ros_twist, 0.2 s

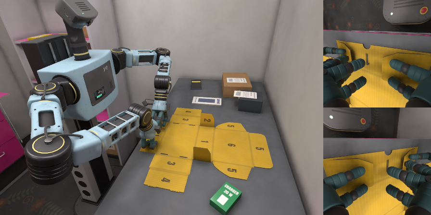R 354 -41 801, -1 49 -87, -1 87 49, 34, tips 19 -27 113, 19 24 112, -19 23 111, -19 -25 113. L 350 35 800, 1 -48 -88, -1 88 -48, 39, tips 19 28 112, 19 -27 113, -19 -27 112, -19 28 112. Base. Camera 622 -659 1342, -29 82 -50, 95 30 -7

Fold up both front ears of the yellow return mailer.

right_twist: {linear: {x: 0.003, y: -0.062, z: 0.183}, angular: {x: 0.00, y: 0.00, z: 0.00}}
right_gripper: {position: 0.033}
right_thumb: {thumb_x: 0.000, thumb_y: -0.030, thumb_z: 0.006}
right_index: {index_x: 0.000, index_y: 0.055, index_z: 0.018}
right_middle: {middle_x: 0.000, middle_y: 0.054, middle_z: 0.023}
right_ring: {ring_x: 0.000, ring_y: -0.049, ring_z: 0.014}
left_twist: {linear: {x: 0.004, y: 0.061, z: 0.180}, angular: {x: 0.00, y: 0.00, z: 0.00}}
left_gripper: {position: 0.040}
left_thumb: {thumb_x: 0.000, thumb_y: 0.000, thumb_z: 0.000}
left_index: {index_x: 0.000, index_y: 0.000, index_z: 0.000}
left_middle: {middle_x: 0.000, middle_y: -0.005, middle_z: 0.001}
left_ring: {ring_x: 0.000, ring_y: 0.000, ring_z: 0.000}
cmd_vel: {linear: {x: 0.000, y: 0.000}, angular: {z: 0.00}}
